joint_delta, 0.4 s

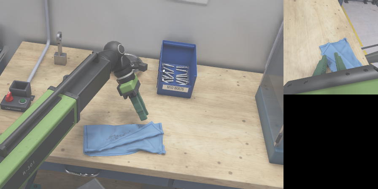R joints 63 185 -36 -97 68, 220 -667 64, -58 -15 -80, -62 72 32, 27. Torso joints 669. Camera -464 24 987, 54 -53 -65, -63 -77 10

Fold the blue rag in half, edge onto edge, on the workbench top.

R529523552530495500
